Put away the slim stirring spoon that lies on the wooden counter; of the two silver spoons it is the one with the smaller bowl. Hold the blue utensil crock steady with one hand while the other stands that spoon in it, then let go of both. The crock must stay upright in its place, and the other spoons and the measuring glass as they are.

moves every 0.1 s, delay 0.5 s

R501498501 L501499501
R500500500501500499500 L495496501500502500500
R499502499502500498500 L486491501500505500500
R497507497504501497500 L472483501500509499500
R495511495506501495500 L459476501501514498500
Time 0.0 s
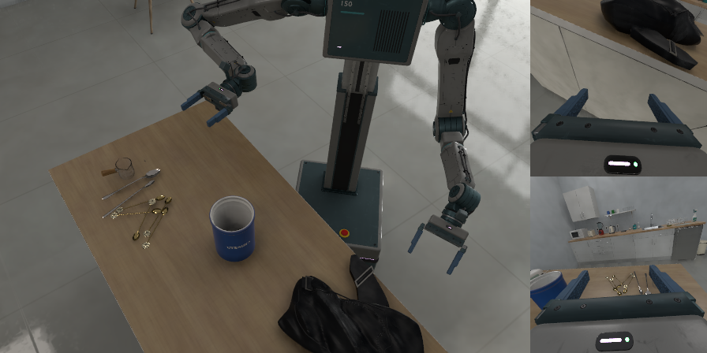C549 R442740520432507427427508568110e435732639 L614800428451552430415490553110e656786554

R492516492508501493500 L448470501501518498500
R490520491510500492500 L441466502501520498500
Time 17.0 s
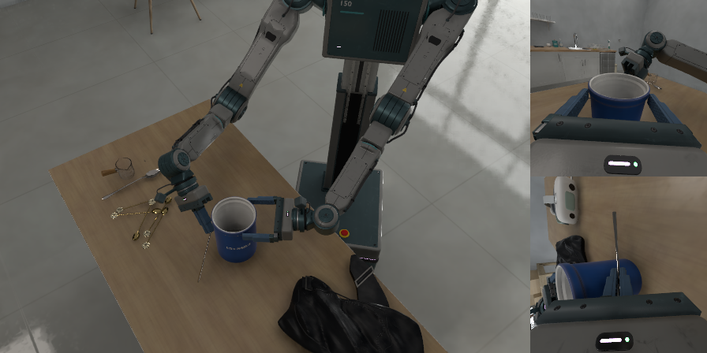C549 R457778440544568442436569533004e467758555 L482762441401509509509500600109e586725507

R486487502501501499500
R478476505503506496500
R474467508506512492500
R477460509509516489500
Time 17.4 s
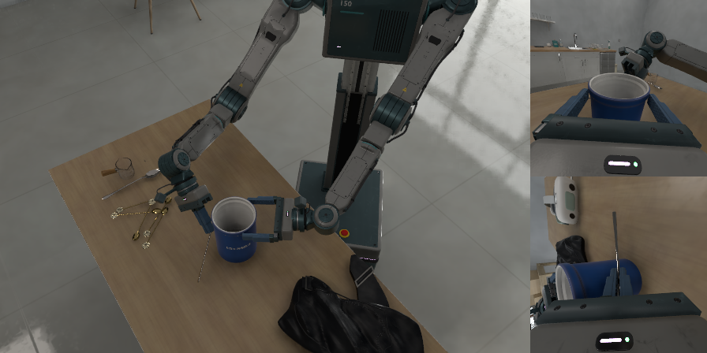C549 R457778440544568442436569533004e467758555 L482762441401509509509500600109e586725507

R482457508510518488500
R490457505511519488500
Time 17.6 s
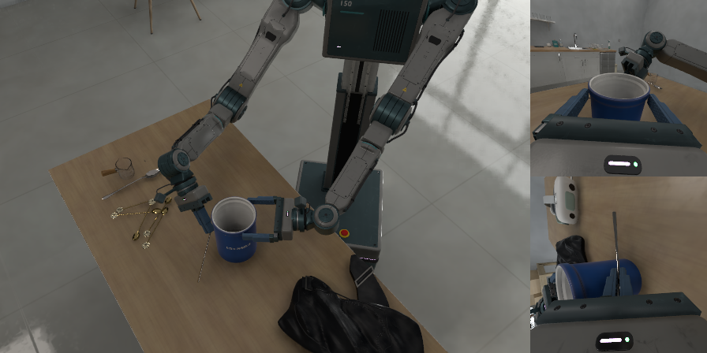C549 R457777440544568442436570533004e467758555 L482762441401509509509500600109e586725507

R496458502511519488500
R502460500511520487500
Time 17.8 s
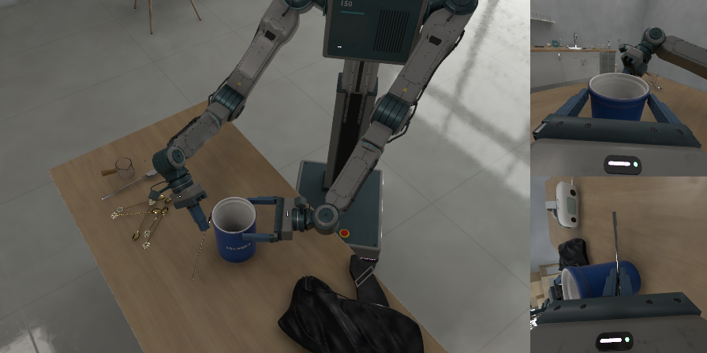C549 R453774441544568442439570537004e465756554 L482762441401509509509500600108e586725507

R505460498510520487500
R509461497510520487500
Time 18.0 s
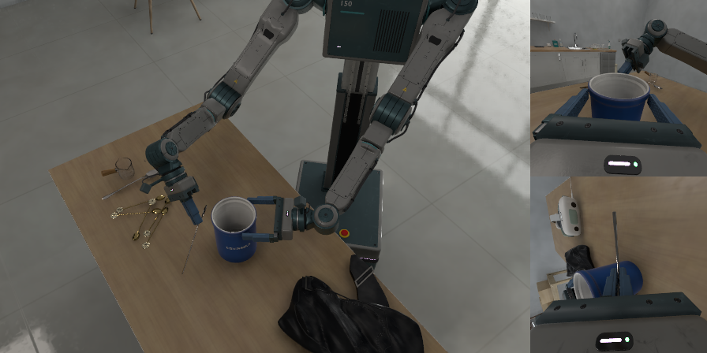C549 R449768442543569441448572546004e462754555 L482761441401509508508500600108e586725507

R512462496510519487500
R515462496510519487500
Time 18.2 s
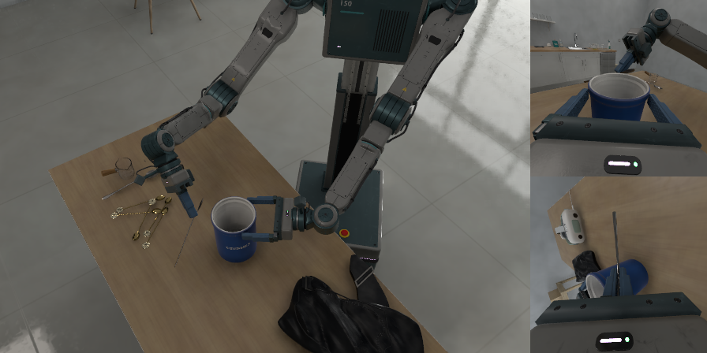C549 R447761443541570441458572555004e460751555 L482761441401509508508500600108e586725507

R517463495510519486500
R519462495510519486500
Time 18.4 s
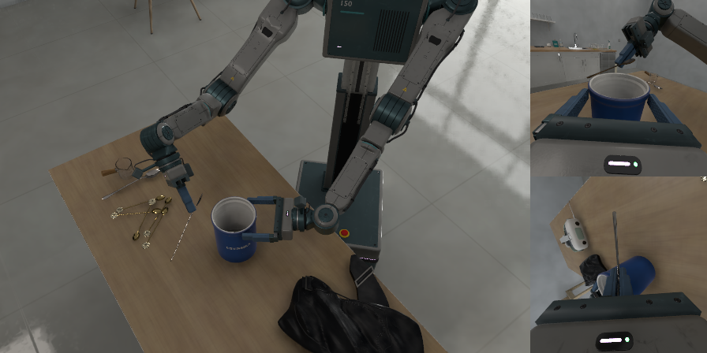C549 R447754443539570441470571564004e459749553 L482762441401509508508500600108e586725507

R519463495510520486500
R520463496510520487500
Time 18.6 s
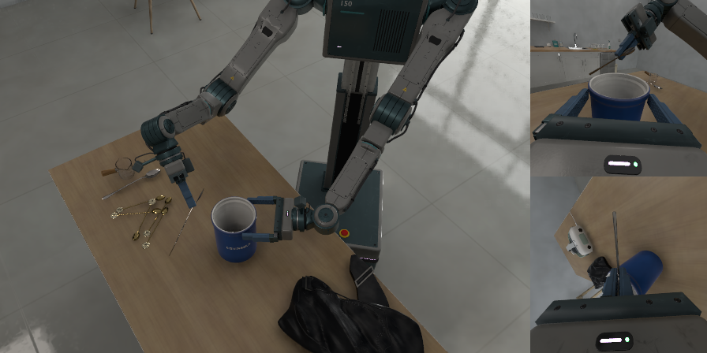C549 R448748442538571441483568571004e459748551 L482762441401509508508500600108e586725507

R521465496510520487500
R521466497510519487500
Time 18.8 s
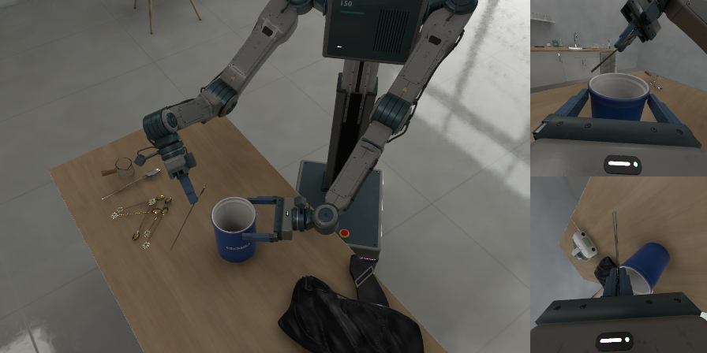C549 R450742441537572441496565576004e460746549 L482761441401509508508500600108e586725507

R521467497509519487500
R521469497509519487500
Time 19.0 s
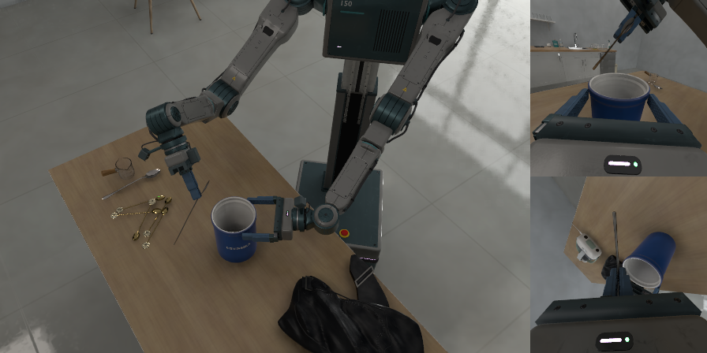C549 R453737440536572441509560579004e461744546 L482762441401509508508500600108e586725507

R522471497510520486500
R522474497510520486500
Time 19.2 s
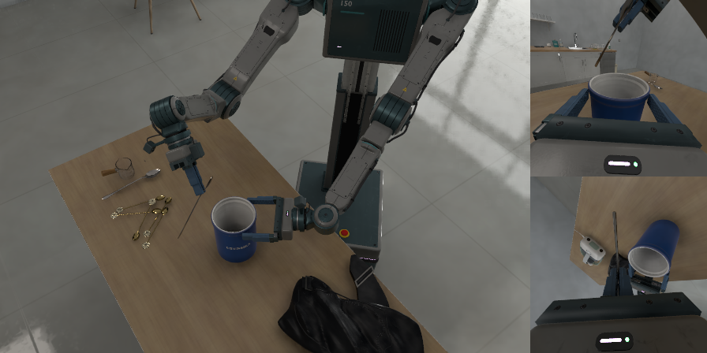C549 R457731439535573441523554581004e462742543 L482761441401509508508500600108e586725507

R522477497510520486500
R522482498510519487500
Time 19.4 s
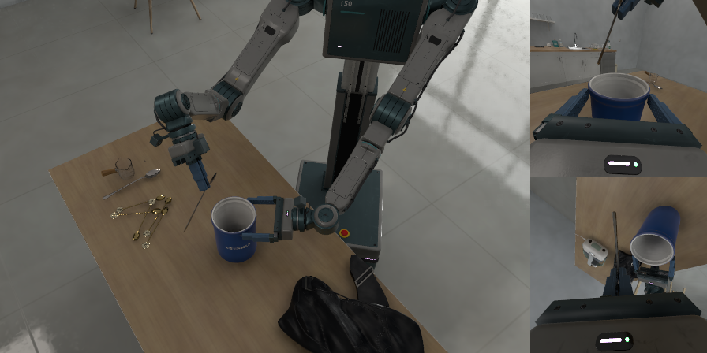C549 R460726439534574442535548581004e464741540 L482761441401509508508500600108e586725507

R522487498510519487500
R521493498509518487500
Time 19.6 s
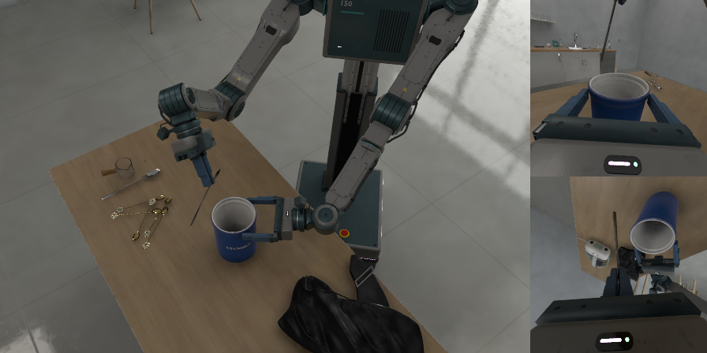C549 R463721438533574442547540578004e466739537 L482762441401509508508500600108e586725507

R519497499509517488500
R517501499508514490500
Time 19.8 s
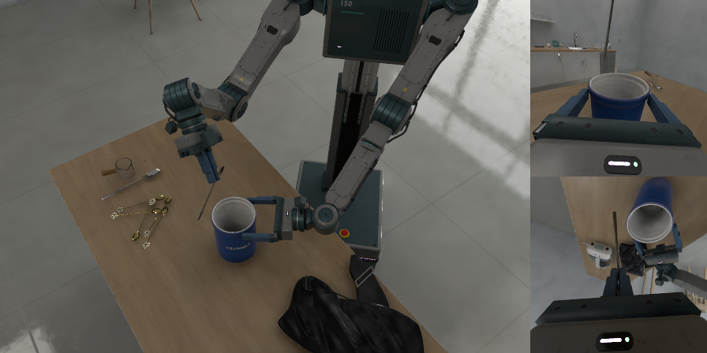C549 R466717437532575443559531574004e469737534 L482761441401509508508500600108e586725507

R515503500506512492500
R511505500505509494500
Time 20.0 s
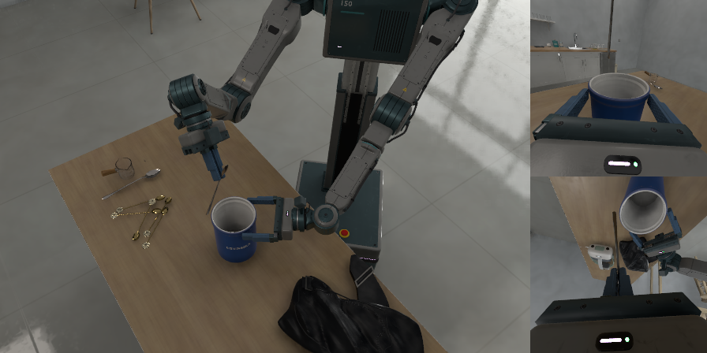C549 R470714437532576444569522569004e471735531 L482762441401509508508500600108e586725507

R508504501503506495500
R505502501502503497500
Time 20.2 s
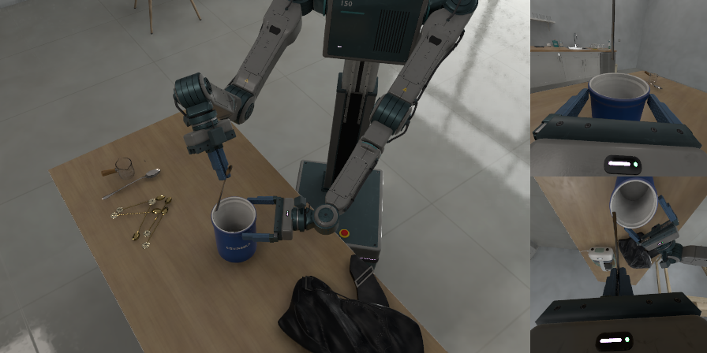C549 R473713436531577444577513562004e474735529 L482762441401509508508500600108e586725507

hold
hold
